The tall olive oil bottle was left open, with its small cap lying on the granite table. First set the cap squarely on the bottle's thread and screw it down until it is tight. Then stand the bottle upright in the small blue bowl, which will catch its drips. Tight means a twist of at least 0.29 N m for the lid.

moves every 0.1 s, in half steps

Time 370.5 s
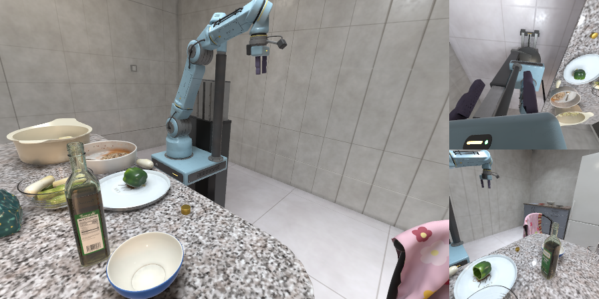C520 R534497465511599504457509410072e471477513

hold
B500504500
B500515500
B500529500
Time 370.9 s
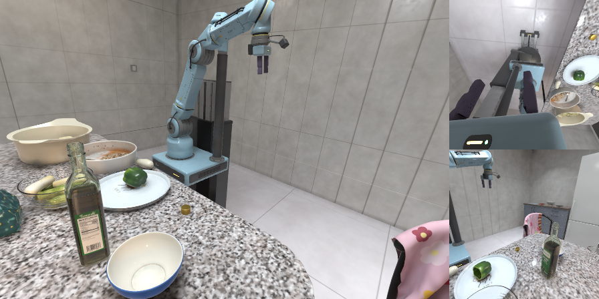C520 R536497462512599504457508410072e473477512

B500542499
B499551499
B499557499
B500558500
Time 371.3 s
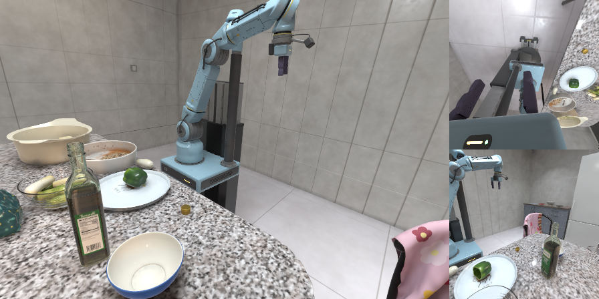C520 R554498446511599504456509410072e489477498

B500552500
B499545499
B499534499
B500520500
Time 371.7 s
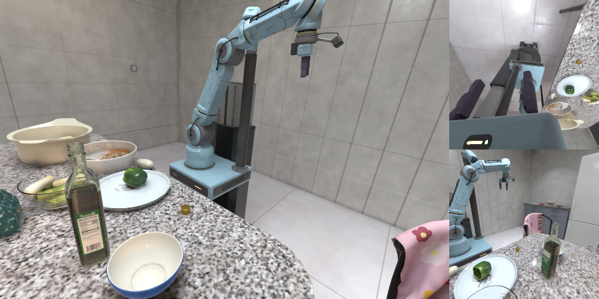C520 R567498434511599504456509410072e504477484

hold
hold
hold
hold
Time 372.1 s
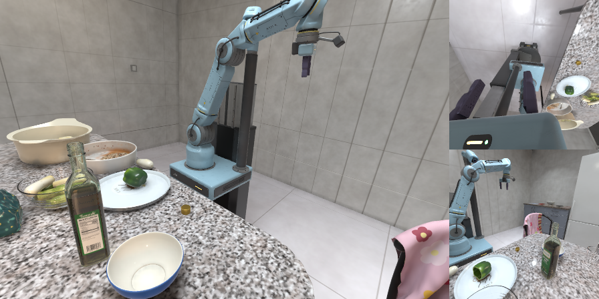C520 R567497434511599504456509410072e505477483

hold
hold
R481516491494486498476
R461532483488472499500
R440546475482458499500
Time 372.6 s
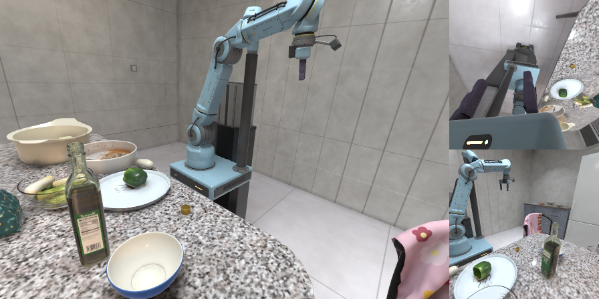C520 R563501432512599501466505406061e500475486

R431560467478446500500
R423564466476442500500
R419564464474442502500
R419564464474442506500
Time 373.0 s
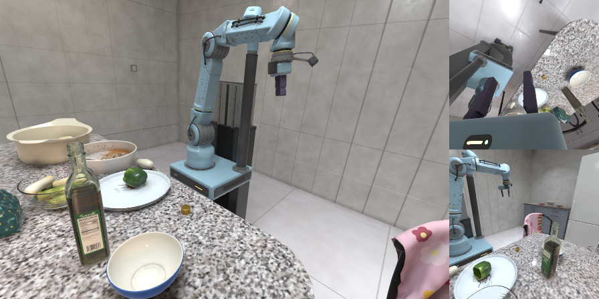C520 R547515425513598489508487401048e488471494

R419566464475442508500
R423566466477444510500
R423566468481444514500
R423568468483444515500
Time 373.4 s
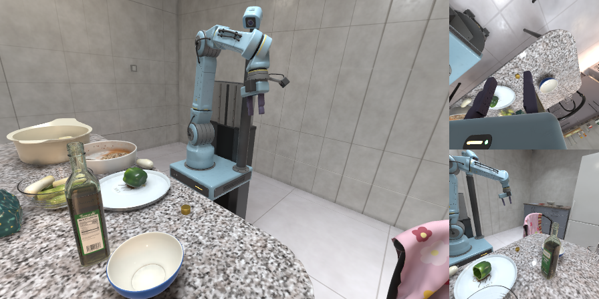C520 R530530418514597478551474418048e481470499

R423568468485444515500
R425568470489444517500
R425570470491446519500
R426572472495446518500
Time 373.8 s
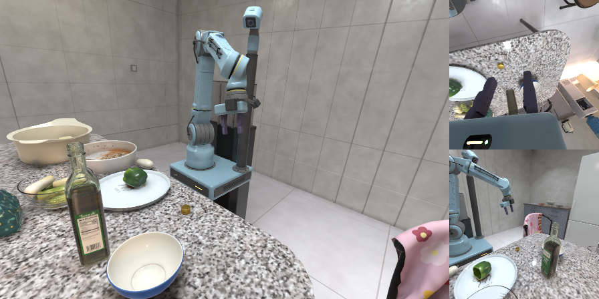C520 R513545411512596476583477449048e480470497

R426574474499446518500
R426578472503446518500
R428576474505446518500
R430576474507446517500
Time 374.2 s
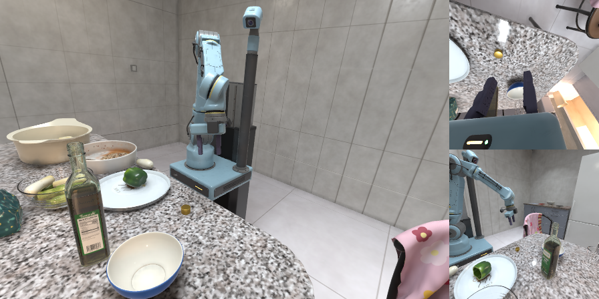C520 R499560406509598481598487482048e481472485

R430576476509444515500
R434578477511444513500
R438582479511446513500
R457580485509450511500
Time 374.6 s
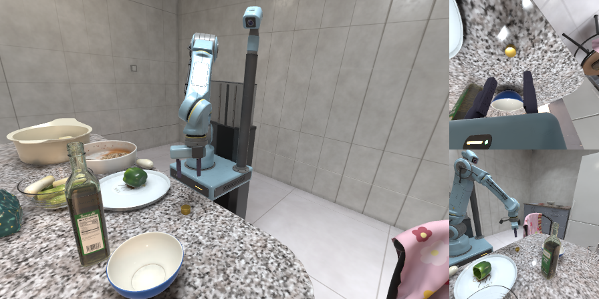C520 R482579400504600493596498528048e480478468

R473574492509456509500e501530438
R486562497509464507500
R496544498506476504500
R498522502502488502500
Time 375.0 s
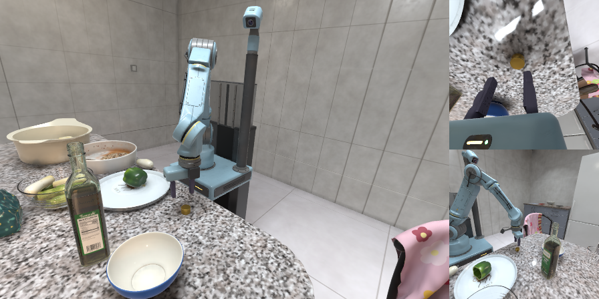C520 R478593399500600500585500553048e479484457

hold
hold
hold
R506520496
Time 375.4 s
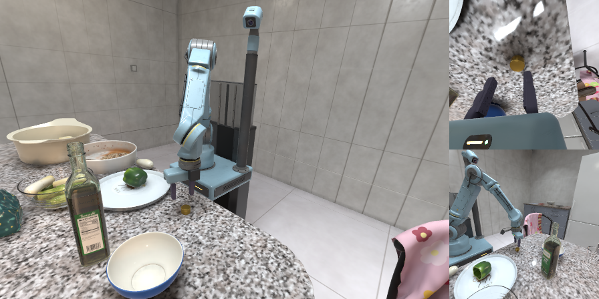C520 R478594399500600500584500554048e479484457

R511542493
R509554493
R504550498498500500494
R500540498
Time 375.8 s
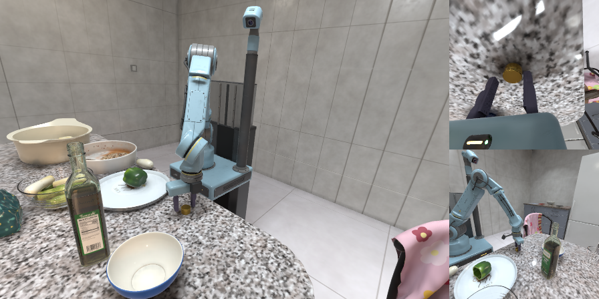C520 R480605398500600500584500554042e480489450

R496528496500500500460
R494512496500500500460
R496504496500500500464
hold
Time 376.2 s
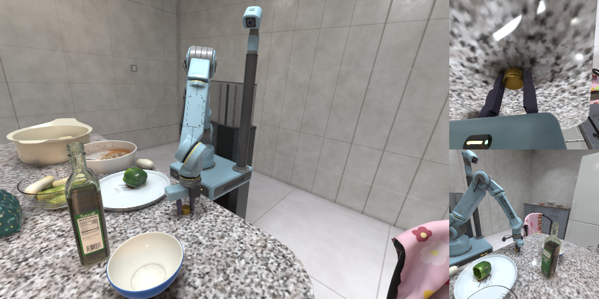C520 R479607397500600500584500554032e480491447

hold
hold
R500498500
R500490500e504490502
R500478500e504478500
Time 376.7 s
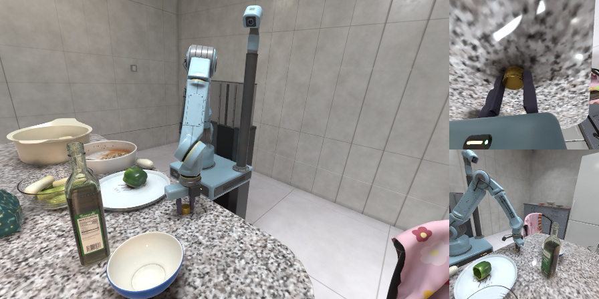C520 R479607397500600500584500554031e480490447

R500468500e502466500
R500460500e500460502
R500450500e498456506
R500452500e498456506
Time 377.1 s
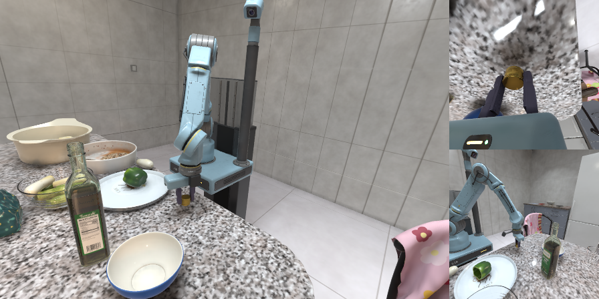C520 R479596397500600500584500554031e480482448

R500458500e500458502
R500462500e500460500
R500460500e500460500
R500462500e500460500
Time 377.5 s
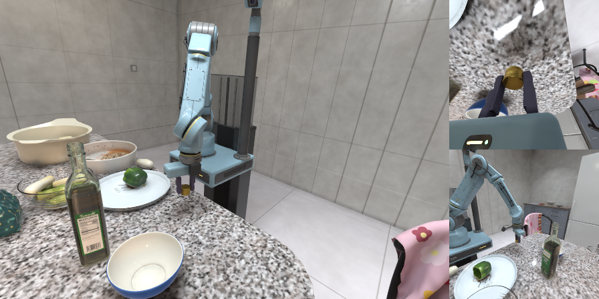C520 R479587397500600500584500554031e480473448

R500460500e500460500
R500462500e500460500
R500460500e500460500
R500458500e500458500
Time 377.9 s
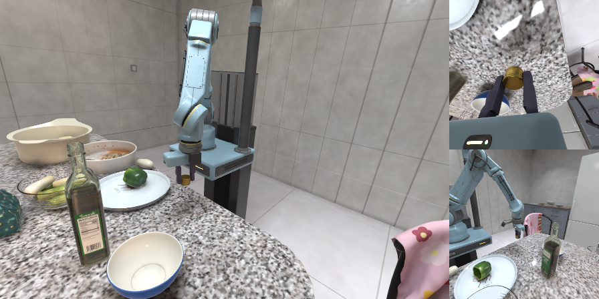C520 R479578397500600500584500554031e480464448

R500458500e500458500
R500460500e500460500
R500464500e500462498
R500462500e500460500
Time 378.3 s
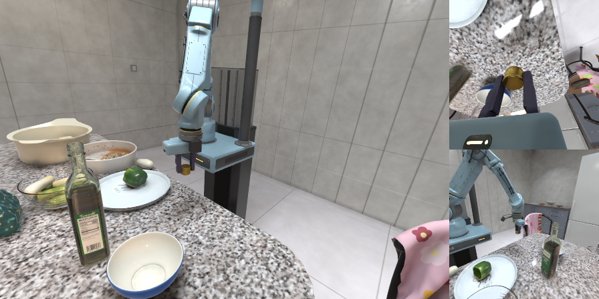C520 R479570397500600500584500554031e480455448

R500460500e500460500
R500458500e500458500
R500458500e500458500
R500464500e502462498
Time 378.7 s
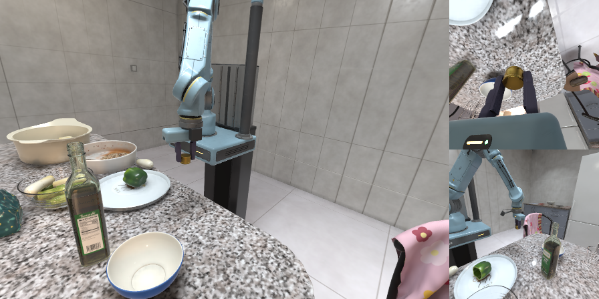C520 R479561397500600500584500554031e480446448

R500470500e502464494
R500482500e499474492
R500492500
hold
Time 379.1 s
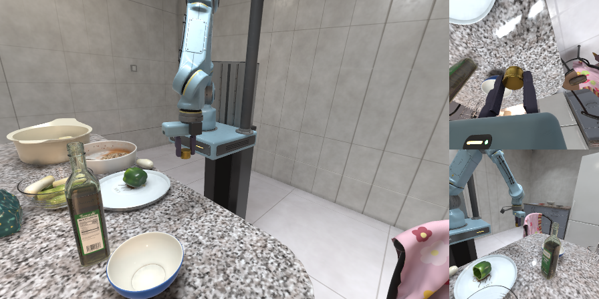C520 R479557397500600500584500554031e480441447

hold
hold
hold
R498484498496494500500
R496468494490486503500
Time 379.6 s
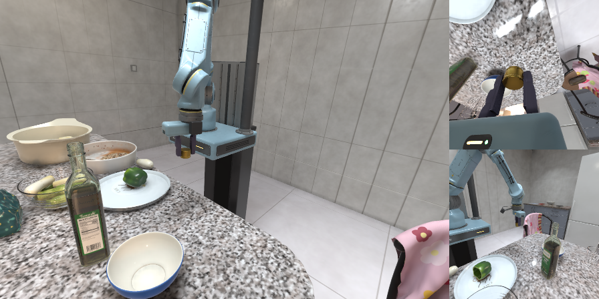C520 R479556397500600499583501556031e480440448

R487454489486478503500
R480448480484472503500
R472446472482472505500
R467446468483472507500
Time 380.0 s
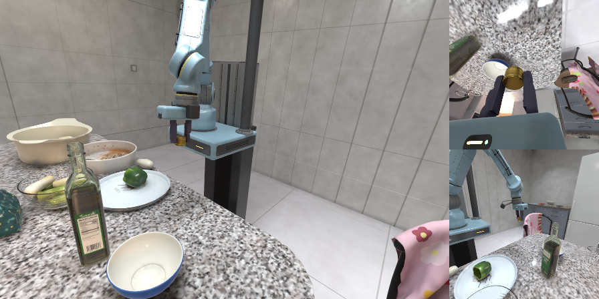C520 R475545393498599487571511570031e477434455

R465448467483470507500
R461448463483470509500
R459448461483470509500
R457450459487468509500
